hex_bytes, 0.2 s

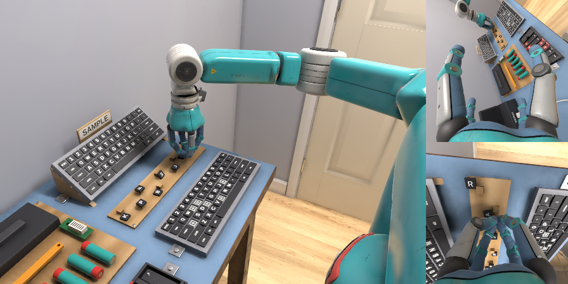R -54 467 624, 0 100 -1, 39 -1 -92, 0, tips 0 -7 123, 7 0 124, 0 7 124, -7 0 124. L -213 240 128, 12 53 84, 89 31 -33, 126, tips 0 73 123, 73 0 123, 0 -73 123, -73 0 123. Base. Camera 501, 1 58 82, 100 -2 0

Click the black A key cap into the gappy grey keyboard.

7F07BB7788088104CFFFF800800800800800800800800800800800800800800800800800800000800800800800800800800800800800800800800800800
